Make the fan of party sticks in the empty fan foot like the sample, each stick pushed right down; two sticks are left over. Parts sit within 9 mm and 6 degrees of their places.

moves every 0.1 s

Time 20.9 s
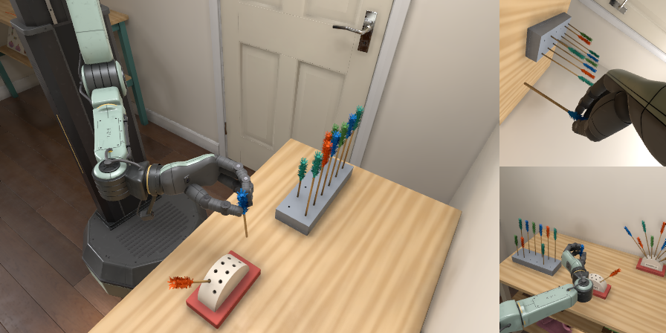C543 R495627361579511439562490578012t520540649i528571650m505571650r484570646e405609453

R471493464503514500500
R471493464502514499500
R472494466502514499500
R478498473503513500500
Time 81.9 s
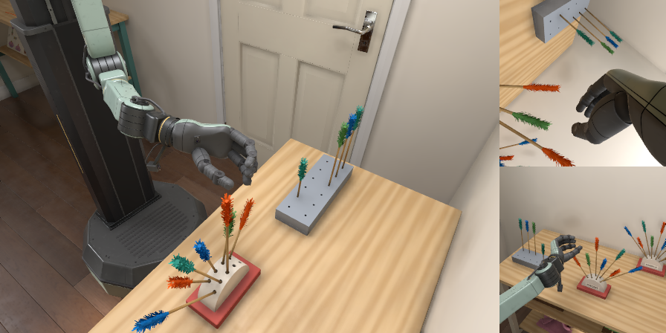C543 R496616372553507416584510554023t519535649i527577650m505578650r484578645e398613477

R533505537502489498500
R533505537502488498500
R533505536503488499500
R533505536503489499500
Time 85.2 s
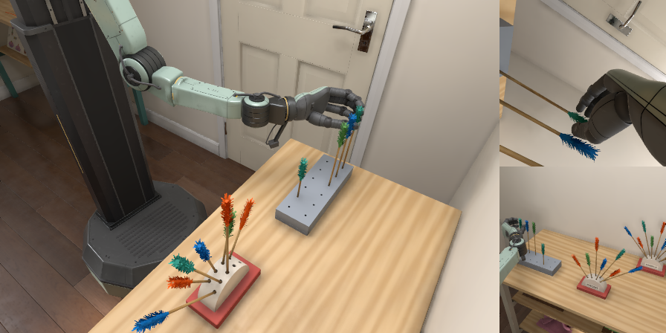C543 R569627437590510457543495590022t519536649i527576650m505577650r484577645e427607468

Ri500494500
Rt500506500i500494500m500495500r500496500
Rt500501500i500499500m500495500r500496500
Rt500503499i500497499m500499500r500495500
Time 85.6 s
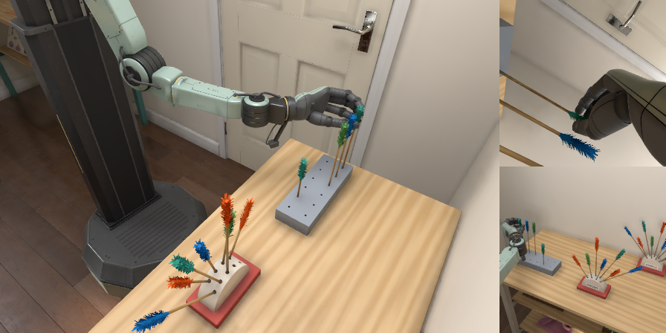C543 R569627437590510457543495590013t519540650i528572651m505572650r484572645e427607468

R500499500t500504498r500493500
R500497503498500500500r499500500
R500493506496500499500r500499500
R499486505r500498499
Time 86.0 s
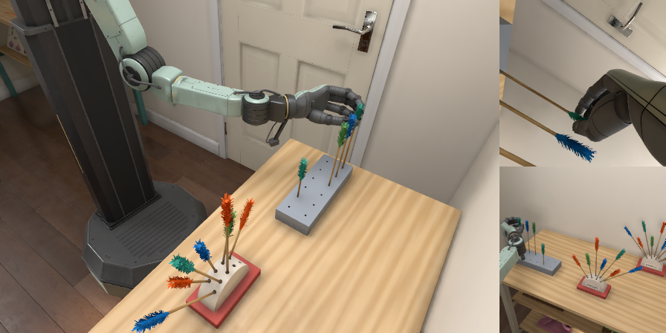C543 R569625438590508457543498590012t519540649i528571650m505572650r483571646e426607468

R499479502499500500500r500498499
R500477500
R500480500
R500488500
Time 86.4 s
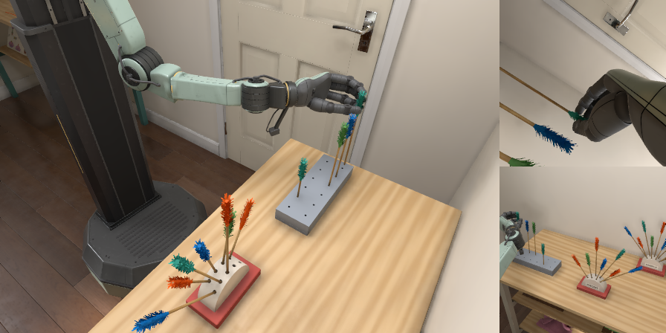C543 R569616438590508457543499590012t519540649i528571650m505572650r483570645e425608469

R500496500
hold
hold
R489496499499502500500
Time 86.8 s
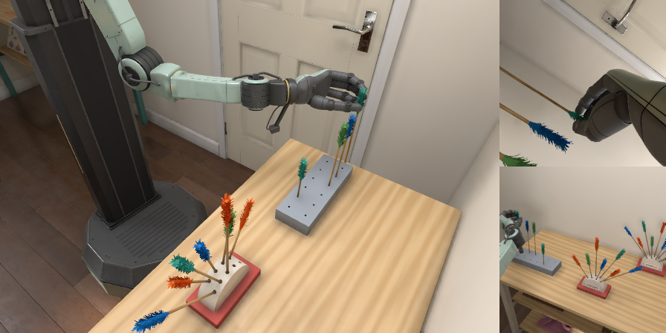C543 R568615438590507457544499590012t519540649i528571650m505572650r483570645e426608469

R477491497498504501500
R468489487496507501500
R464489474494509501500
R467493465494510502500
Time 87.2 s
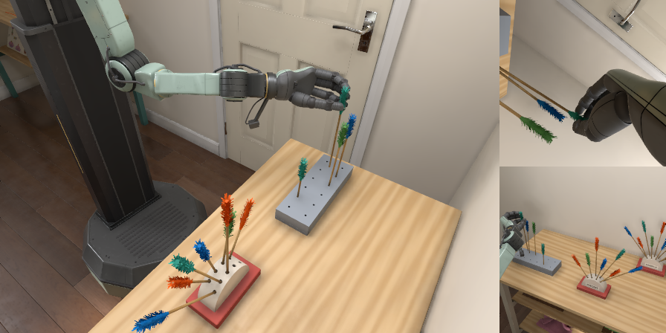C543 R554611430584506447553506585012t519540649i528571650m505572650r483570645e415611472

R471496459494511502500
R472497457494512502500
R472498457494512502500
R472499457494511502500
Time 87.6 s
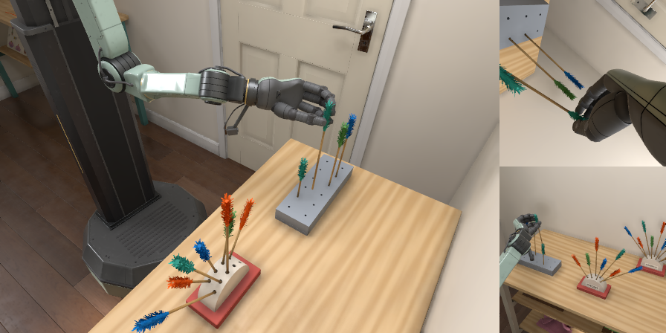C543 R541609410574503433566515574012t519540649i528571650m505572650r483570645e409612473

R472499457494511502500
R471500457494511503500
R470500459494511503500
R469499460494511502500
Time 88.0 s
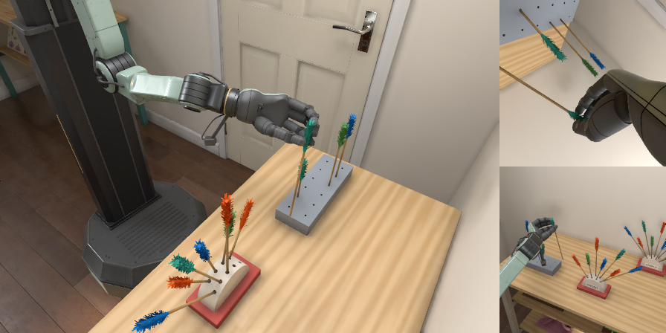C543 R528609391563499422576524561012t519540649i528571650m505572650r483570645e406612473

R467499461494511502500
R465500462494511502500
R465501464494511502500
R466503469494511502500
